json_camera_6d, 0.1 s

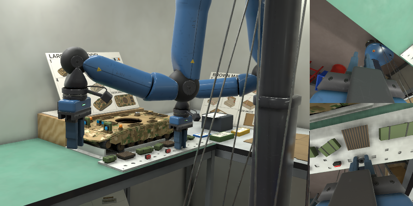R 102 171 1597, -3 99 16, 67 -10 73, 20. L -217 109 1079, -3 99 17, 31 -15 94, 22. Base. Camera 444, 3 -99 -16
{"right": {"position": [0.102, 0.171, 1.597], "rotation": [-0.740, -0.131, 0.659, 0.672, -0.103, 0.734], "gripper": 0.020}, "left": {"position": [-0.217, 0.109, 1.079], "rotation": [-0.950, -0.080, 0.301, 0.310, -0.148, 0.939], "gripper": 0.022}, "base": [0.000, 0.000, 0.000]}

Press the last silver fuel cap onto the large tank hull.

{"right": {"position": [0.102, 0.169, 1.597], "rotation": [-0.740, -0.132, 0.659, 0.672, -0.102, 0.734], "gripper": 0.000}, "left": {"position": [-0.217, 0.109, 1.079], "rotation": [-0.950, -0.080, 0.301, 0.310, -0.148, 0.939], "gripper": 0.022}, "base": [0.000, 0.000, 0.000]}
